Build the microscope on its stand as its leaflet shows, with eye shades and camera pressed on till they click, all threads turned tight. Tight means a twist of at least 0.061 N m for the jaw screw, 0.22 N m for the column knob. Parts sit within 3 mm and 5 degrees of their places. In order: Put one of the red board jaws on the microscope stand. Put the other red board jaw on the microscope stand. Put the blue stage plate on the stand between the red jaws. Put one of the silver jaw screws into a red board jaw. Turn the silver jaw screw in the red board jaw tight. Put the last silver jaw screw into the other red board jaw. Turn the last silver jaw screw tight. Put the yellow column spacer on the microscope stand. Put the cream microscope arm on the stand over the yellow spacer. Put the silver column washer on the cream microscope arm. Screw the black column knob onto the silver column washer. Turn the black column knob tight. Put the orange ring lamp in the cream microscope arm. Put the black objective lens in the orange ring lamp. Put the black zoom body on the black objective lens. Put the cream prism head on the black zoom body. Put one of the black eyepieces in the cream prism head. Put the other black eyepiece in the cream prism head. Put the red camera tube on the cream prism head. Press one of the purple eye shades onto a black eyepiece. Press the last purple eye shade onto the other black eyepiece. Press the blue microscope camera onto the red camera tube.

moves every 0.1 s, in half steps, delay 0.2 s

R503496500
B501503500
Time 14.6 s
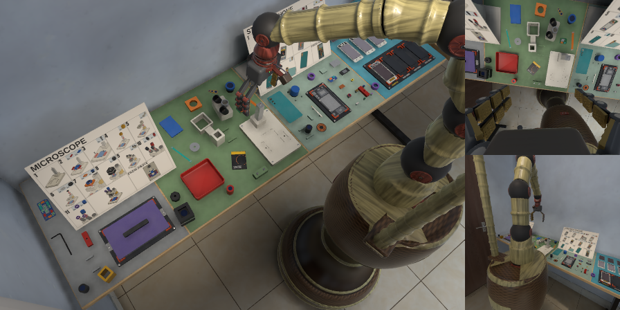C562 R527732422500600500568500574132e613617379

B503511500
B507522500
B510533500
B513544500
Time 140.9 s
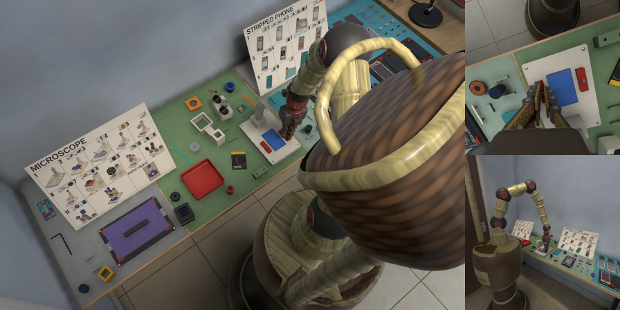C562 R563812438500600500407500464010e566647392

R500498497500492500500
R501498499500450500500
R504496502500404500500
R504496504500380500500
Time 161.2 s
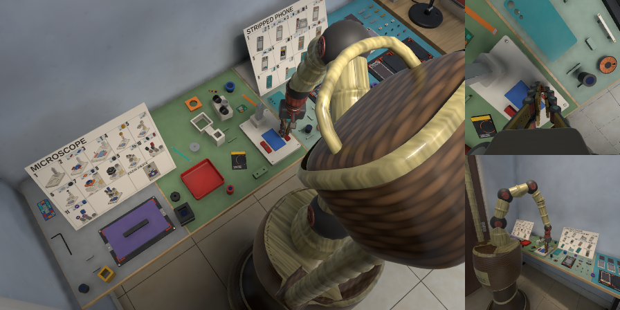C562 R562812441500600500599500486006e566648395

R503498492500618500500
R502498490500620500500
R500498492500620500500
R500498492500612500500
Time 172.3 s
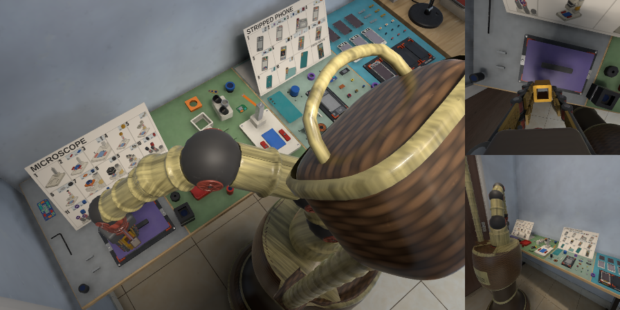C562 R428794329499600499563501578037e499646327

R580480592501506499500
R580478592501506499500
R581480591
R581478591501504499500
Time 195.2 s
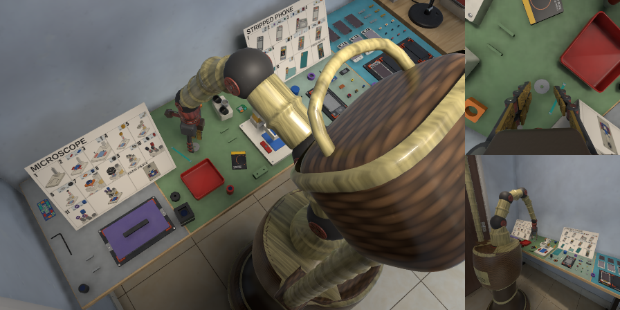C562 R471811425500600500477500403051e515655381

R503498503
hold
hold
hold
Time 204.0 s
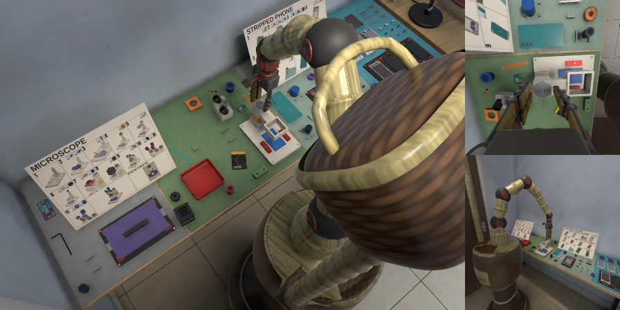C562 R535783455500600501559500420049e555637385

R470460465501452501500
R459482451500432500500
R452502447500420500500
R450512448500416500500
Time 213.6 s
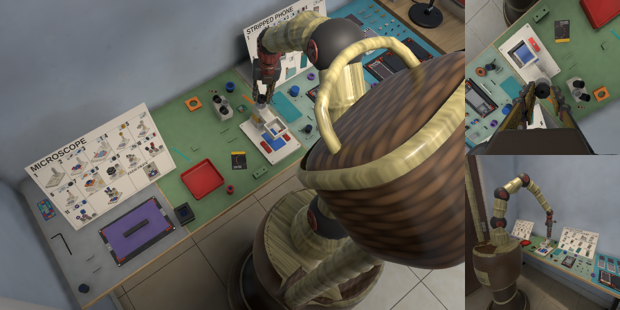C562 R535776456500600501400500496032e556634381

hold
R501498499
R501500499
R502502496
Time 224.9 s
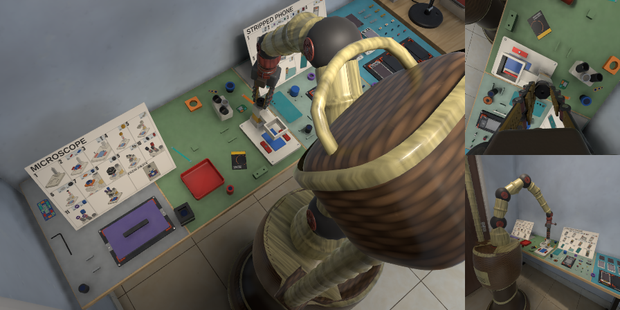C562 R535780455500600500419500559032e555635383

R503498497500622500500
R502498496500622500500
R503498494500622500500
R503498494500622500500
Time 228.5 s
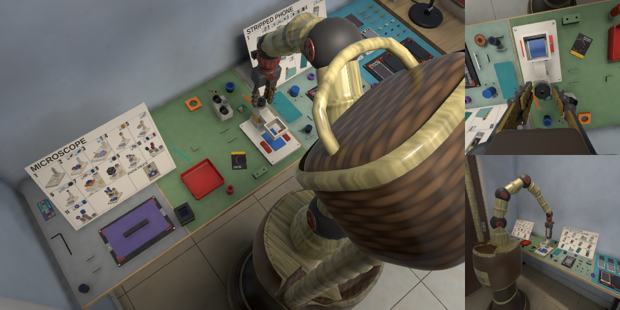C562 R536780455500600500423500436045e555636383

R500496497500380500500
R500496497500380500500
R500496497500382500500
R502496496500382500500
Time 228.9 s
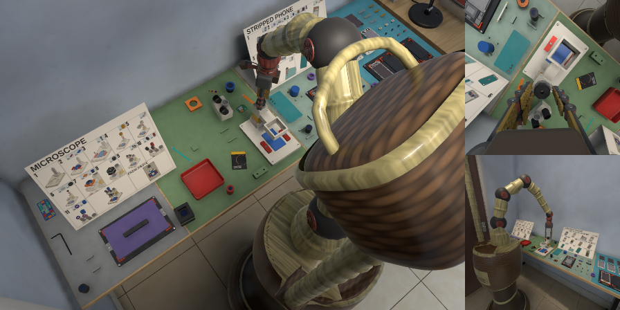C562 R536780455500600500496500400045e555636383

R502498496501382501500
R500496497501382501500
R500496497500380500500
R499496499501380499500
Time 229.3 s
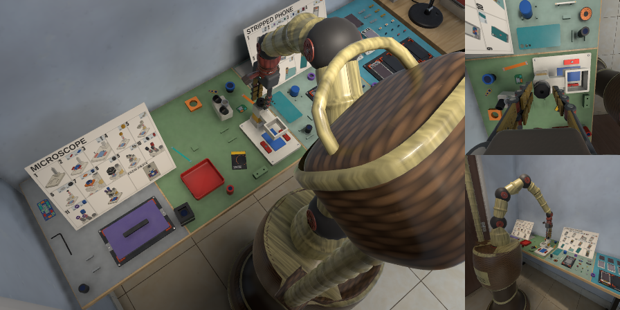C562 R536780455500600500572500431045e556636383

R500498497500382500500
R500496497500382500500
R501496499500380500500
R500496497500380500500
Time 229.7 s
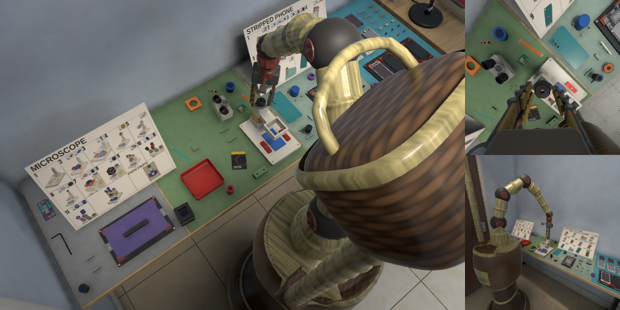C562 R535780455500600500600500508045e555636383

R500496497500382500500
R500496497501382501500
R500496497501382501500
R502498496500380500500
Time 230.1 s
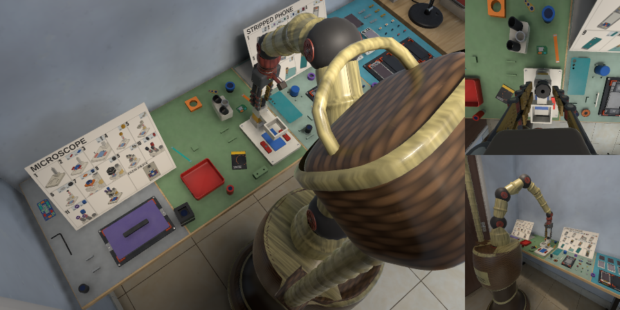C562 R535780455500600500560500580045e555636383

R500496497501380499500
R500496497501382499500
R500496497500382500500
R500496497500382500500
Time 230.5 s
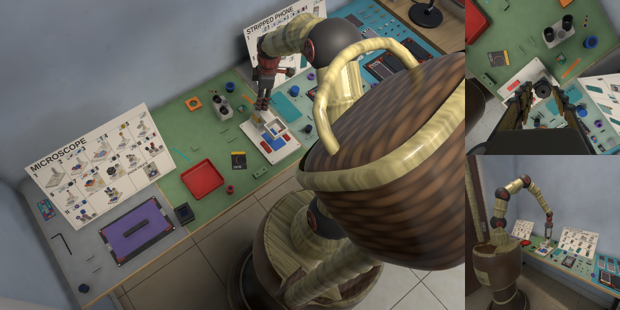C562 R536780455500600500490500600045e555636383

R500496497501382501500
R500496497501388501500
R500496497500428500500
R500496497500470500500
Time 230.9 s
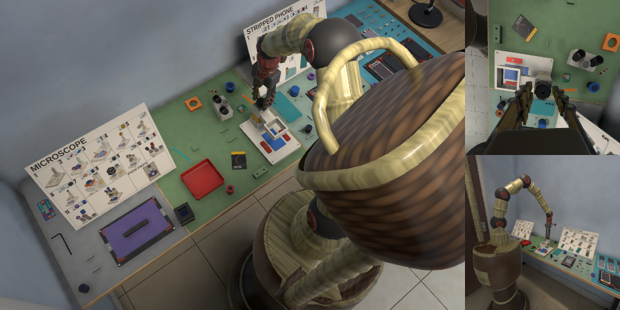C562 R536780455500600500414500551045e555636383

hold
hold
R501496499500502500460
R501496499500502500460
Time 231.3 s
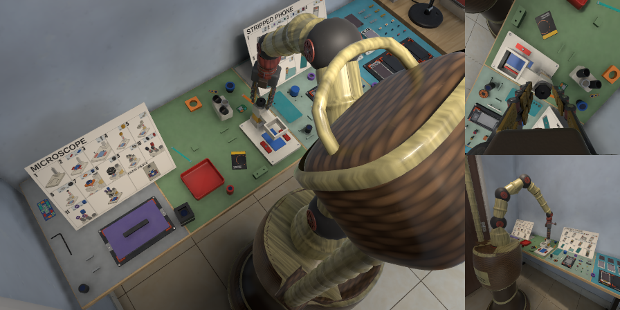C562 R536780455500600500405500530045e555636383

R500496497500500500460
hold
R500498497501500499460
R500498497501500499465
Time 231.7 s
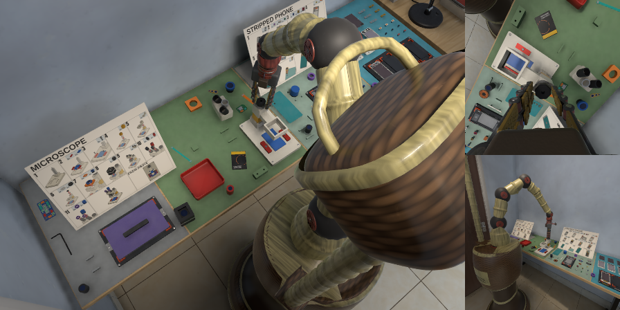C562 R536780455500600500405500530038e556636383

hold
hold
hold
R503498497500500500500
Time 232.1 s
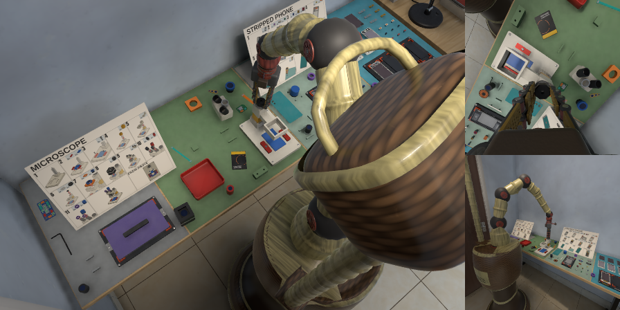C562 R535780455500600500405500530033e555636383

R503498497500508500500
R502498496500548500500
R502498496500590500500
R503498497500614500500
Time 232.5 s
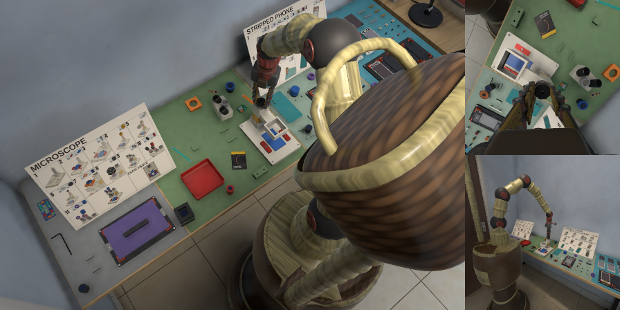C562 R535780455500600500406500535032e555636383

R503498497500620500500
R503498497500622500500
R503498497500622500500
R504498496500620500500
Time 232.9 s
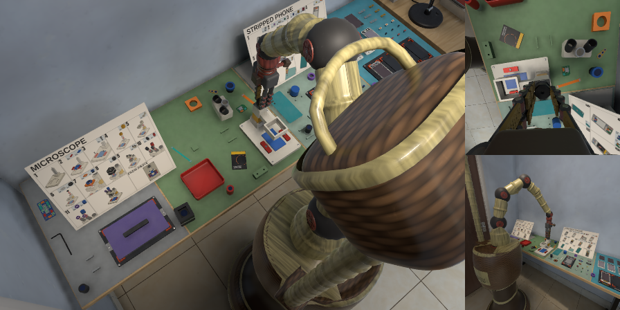C562 R535780455500600501459500591032e555636383

R503498494500620500500
R503498494500620500500
R503498494500622500500
R503498494500622500500
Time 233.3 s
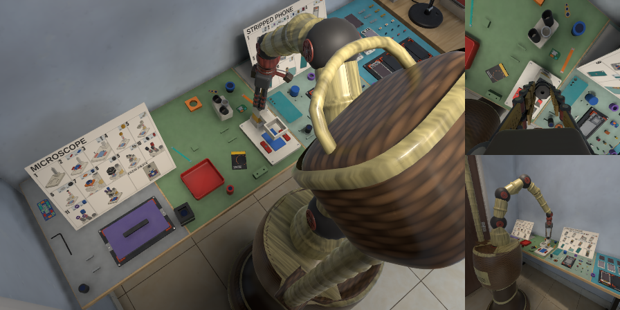C562 R535780456500600500550500587032e555636383

R503498494500622500500
R502498493500620500500
R502498493500620500500
R502498493500620500500
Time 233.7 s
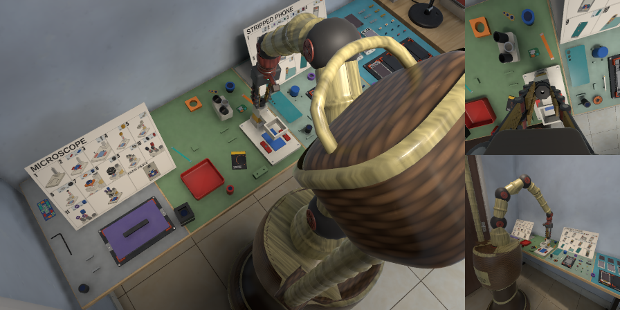C562 R535780456500600500598500519032e555636383

R502498493500622500500
R502498493500622500500
R502498493500620500500
R499498493500620500500
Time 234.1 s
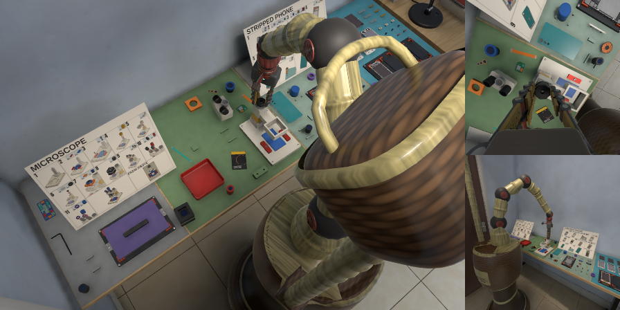C562 R536780456500600501585500448032e555636383

R499498493500620500500
R499498493500622500500
R500498494500622500500
R500498494499620501500
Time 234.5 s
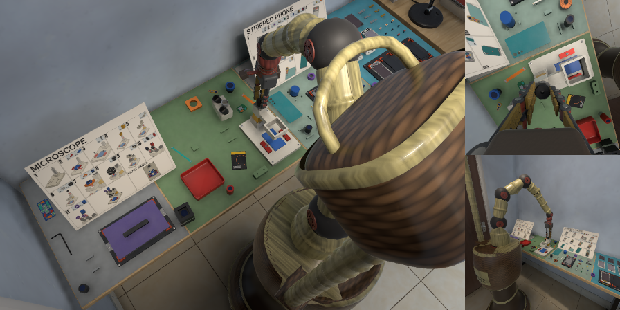C562 R536780456500600501507501400032e555636383

R499498496499620501500
R499498496500620500500
R499498496500612500500
R499498496500572500500
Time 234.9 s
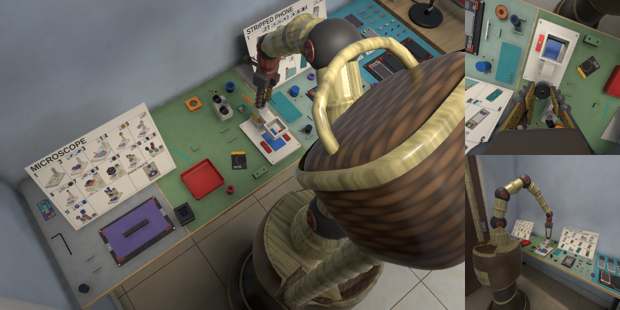C562 R536780455500600500438501422032e555636383

R500498497500530500500
hold
hold
R500498497500500500513
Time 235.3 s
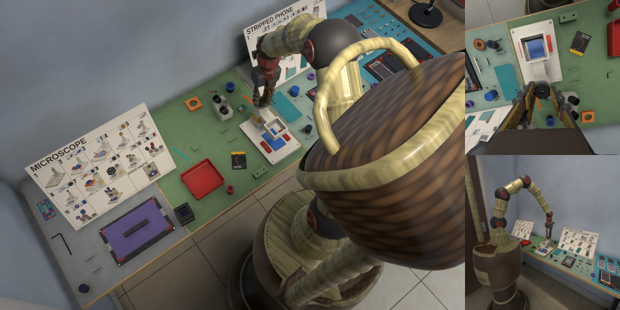C562 R536780455500600500410501455032e555636383

hold
hold
Re497494511
hold
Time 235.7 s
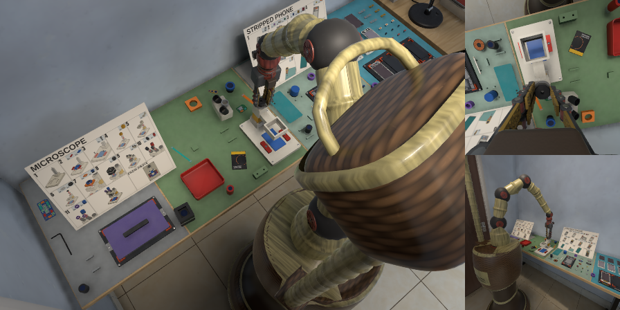C562 R536781455501600500410501456036e555636383

hold
R500496497500492500500
R500496497500452500500
R500496497501410501500
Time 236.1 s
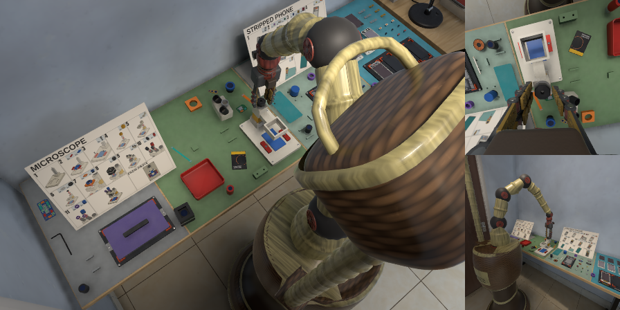C562 R536780455500600500411501454045e555636384

R500496497501386501500
R500496497500382500500
R500496497500380500500
R500498497500380500500
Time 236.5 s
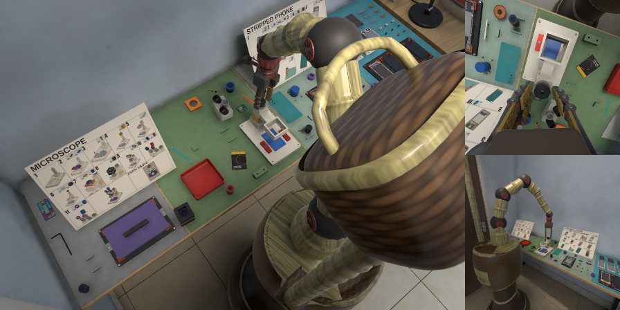C562 R536780455500600501454501411045e555636383

R502496496500382500500
R502496496500382500500
R500496497500382500500
R500498497500380500500
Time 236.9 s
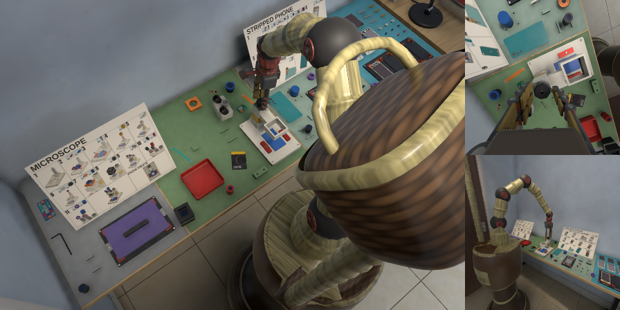C562 R536780455500600500546500411045e555636383

R500496497500380500500
R500496497500382500500
R500496497501382501500
R500498497501382501500
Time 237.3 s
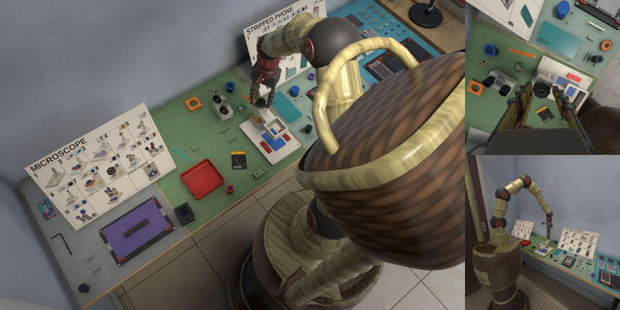C562 R536780455500600500597500475045e555636384

R501496499501382499500
R501496499501380499500
R500496497500380500500
R500496497500382500500
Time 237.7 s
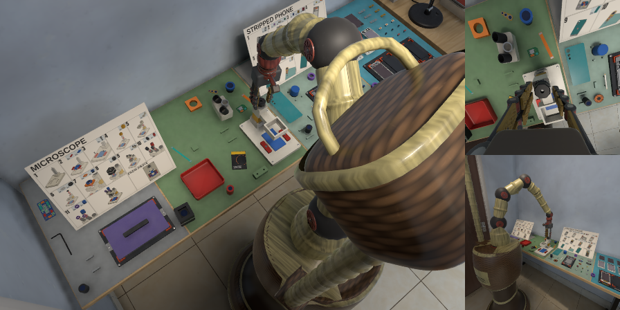C562 R536780455500600500583500556045e555636383

R500496497500382500500
R500496497500382500500
R500498497500380500500
R500498497501380501500
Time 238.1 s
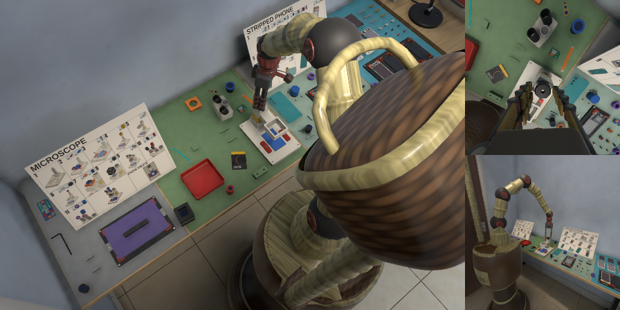C562 R536780455500600500513500599045e555636384

R500496497501382501500
R500496497501382499500
R500496497501382499500
R499496496500388500500
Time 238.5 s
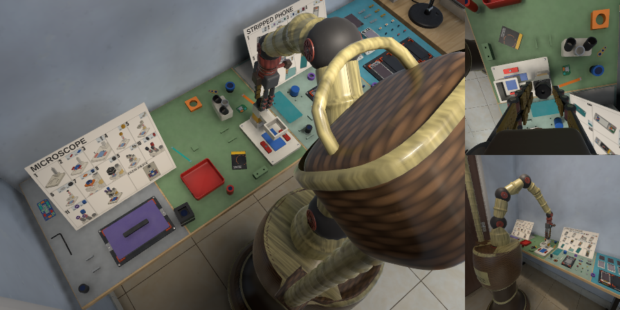C562 R536780455500600500435500576045e555636383

R500496497500428500500
R501496499500472500500
hold
R500496497
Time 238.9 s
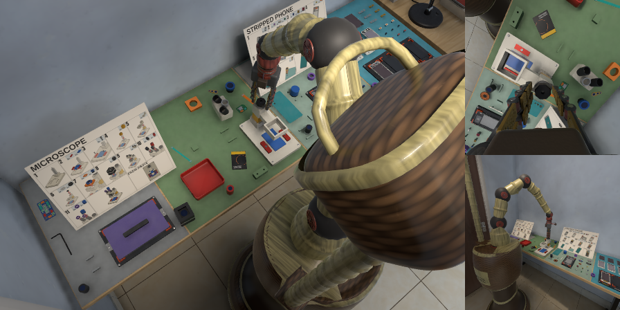C562 R536780455500600500405500532045e555636383

R499496496501500501460
R499496496501500501460
R500496497500500500460
hold
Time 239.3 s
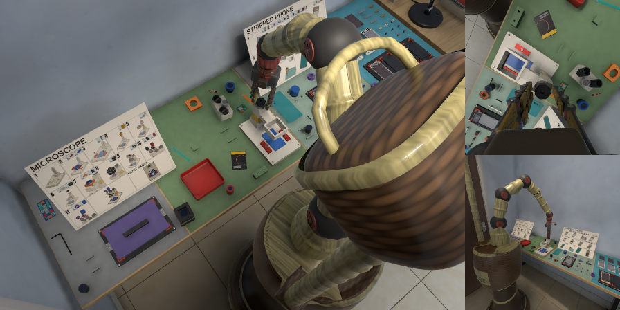C562 R535780455500600500405500532045e555636383

R501496499500500500460
R500496497500500500462
hold
hold
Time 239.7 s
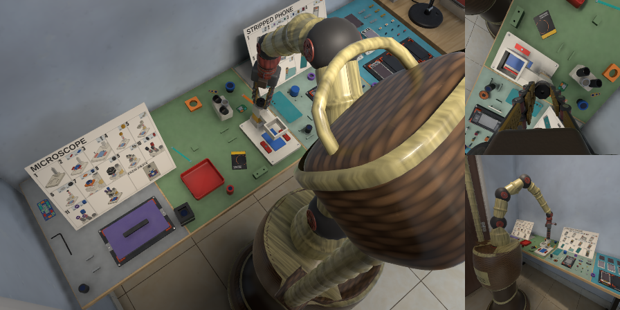C562 R535780455500600500405500532033e555636383

hold
hold
R502496496500508500500
R502496496500546500500
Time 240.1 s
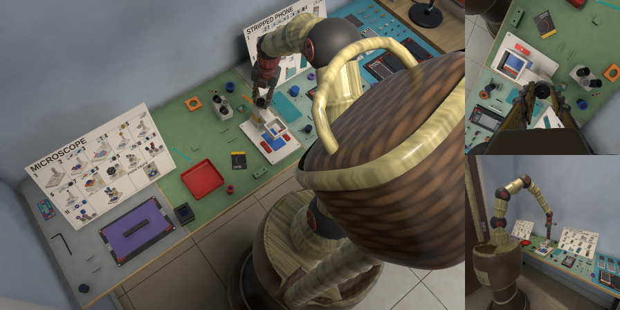C562 R535780455500600500405500532032e555636383

R502496496500590500500
R502498496500614500500
R502498496500620500500
R502498496500620500500
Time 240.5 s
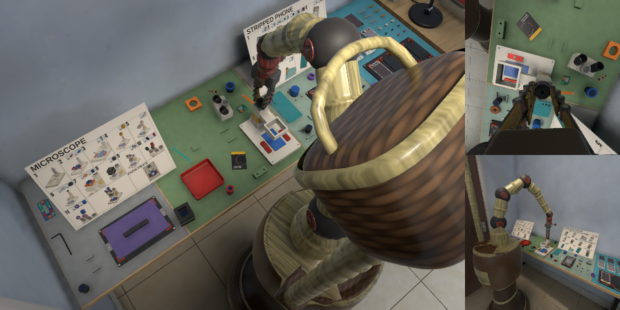C562 R535780455500600500426500567032e555636383

R502498496500620500500
R502496496500620500500
R503496494500620500500
R503496494500620500500
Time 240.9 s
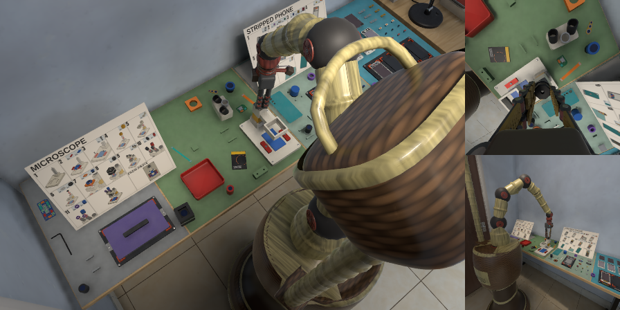C562 R535780456500600501501499600032e555636383

R503496494500620500500
R503496494500620500500
R503496494500620500500
R502496493500620500500
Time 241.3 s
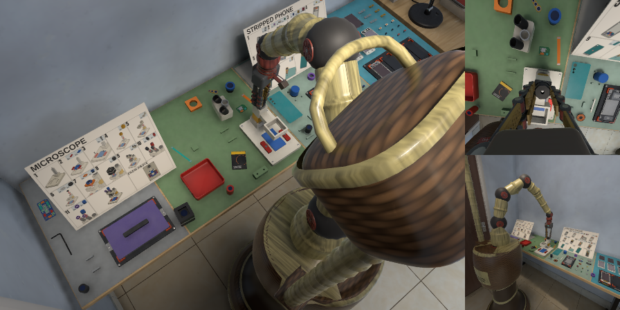C562 R535780456500600501582499557032e555636383

R502496493500620500500
R502496493500620500500
R502496493500620500500
R502498493500620500500
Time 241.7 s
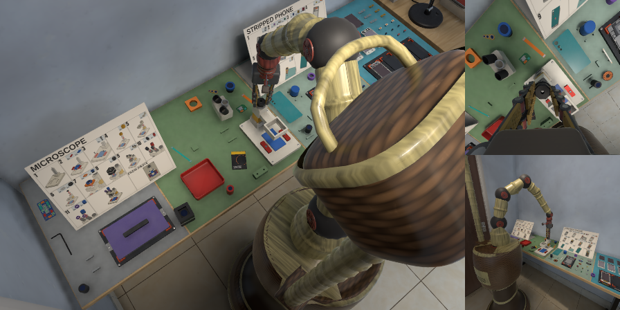C562 R535781456500600501599500487032e555636383

R502498493500620500500
R500496494500620500500
R500496494500620500500
R500496494500620500500
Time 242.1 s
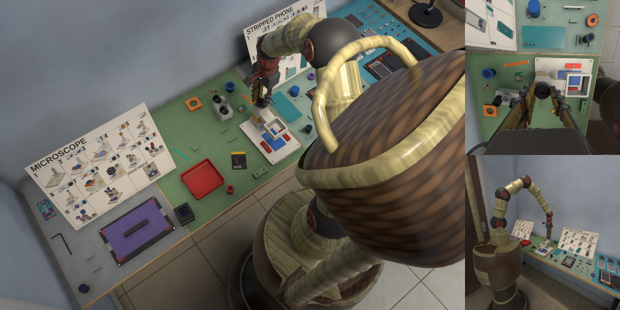C562 R536781456500600500548500412032e555636383

R500496494500620500500
R500496494500620500500
R500496494500620500500
R499496496500620500500
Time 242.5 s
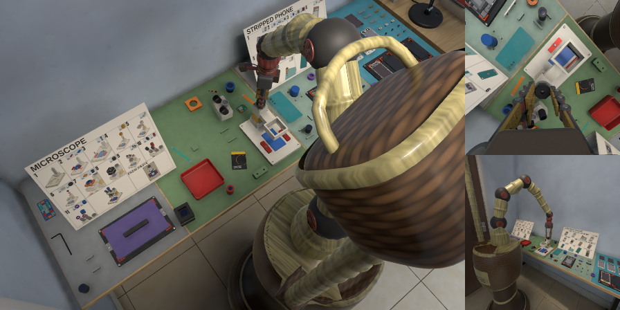C562 R536781456500600500466500406032e555636383

R499496496500612500500
R499496496500572500500
R500496497500528500500
hold
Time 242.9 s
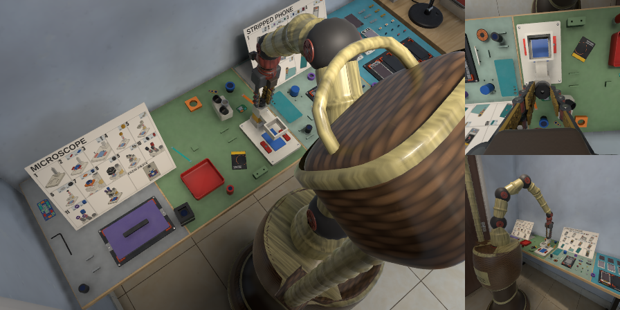C562 R536781455500600500412500452032e555636383

Re497494511
hold
hold
R500496497500500500513
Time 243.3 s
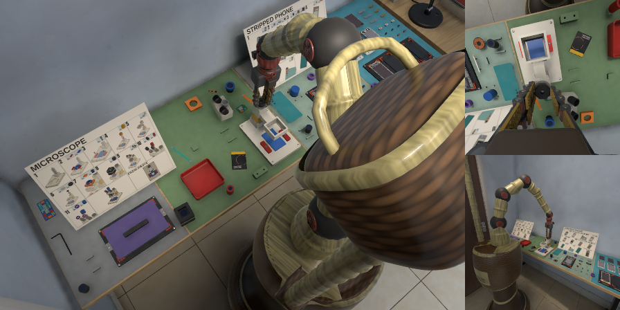C562 R536781455500600500411500454032e555636384

hold
hold
hold
hold
hold
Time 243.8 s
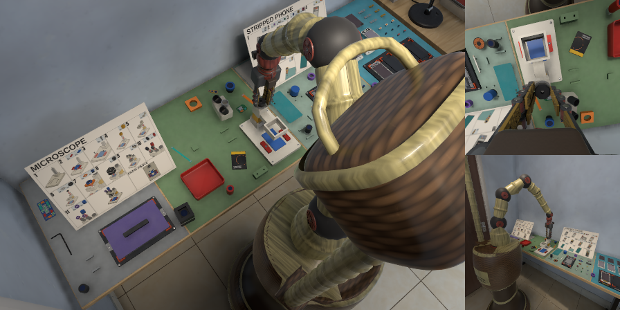C562 R536781455500600500411500454037e555636384

R500498497501492501500
R500498497501454501500
R502496496500412500500
R502496496500386500500
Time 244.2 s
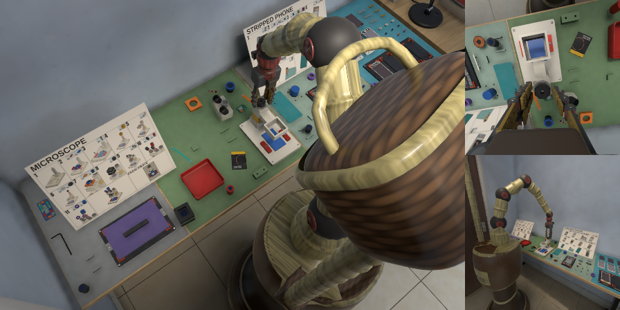C562 R536781455500600500418500443045e555636384

R500496497500382500500
R500496497500382500500
R500496497500380500500
R500496497500380500500
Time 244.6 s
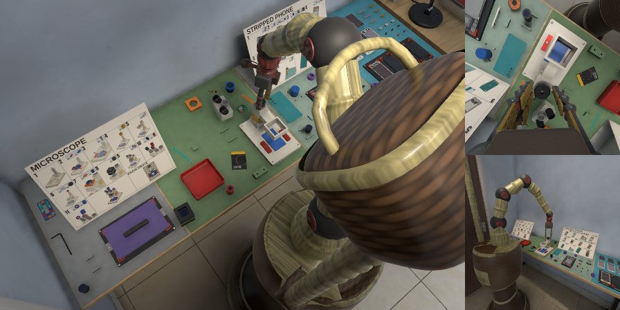C562 R536781455500600500485500401045e555636384

R500496497500382500500
R500496497501382501500
R500498497501380501500
R500498497500380500500
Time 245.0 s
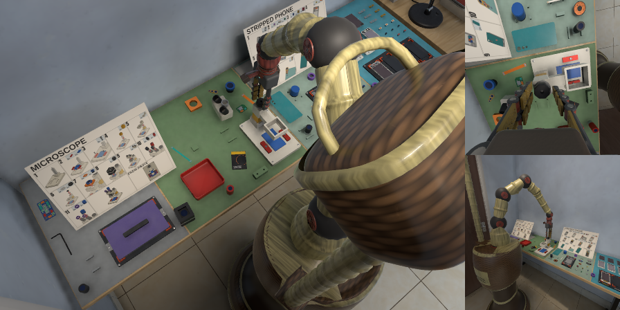C562 R536781455500600500556500417045e555636384

R500496497501382499500
R500496497500382500500
R502496496500382500500
R500498497500382500500
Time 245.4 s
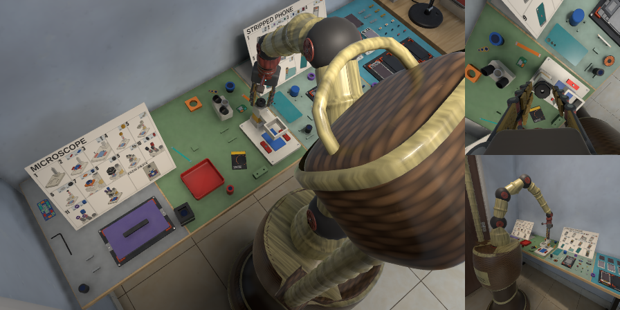C562 R535781455500600500600500497045e555636384

R500496497500380500500
R500496497500380500500
R500496497501382501500
R500498497501382501500
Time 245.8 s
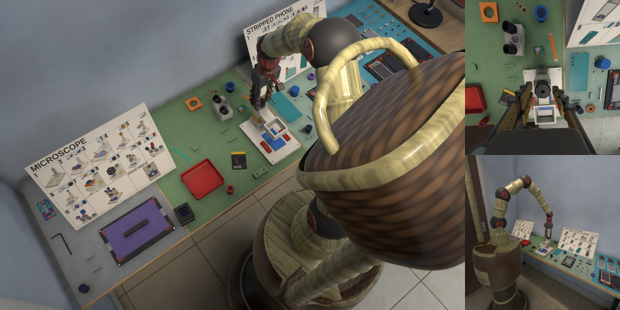C562 R536781455500600500568500573045e555636384

R500496497501382499500
R501496499501380499500
R500496497500380500500
R500496497500382500500
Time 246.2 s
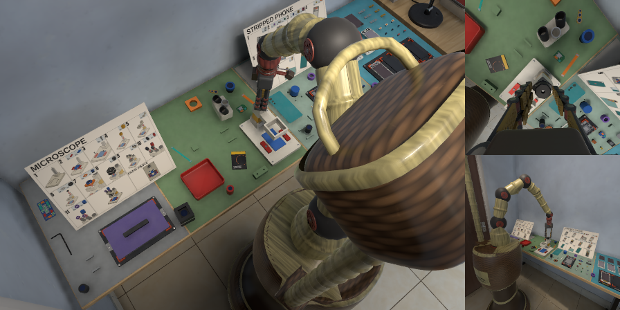C562 R536781455500600500491500600045e555636384

R500496497500382500500
R500496497500382500500
R500498497500388500500
R500496497501428501500
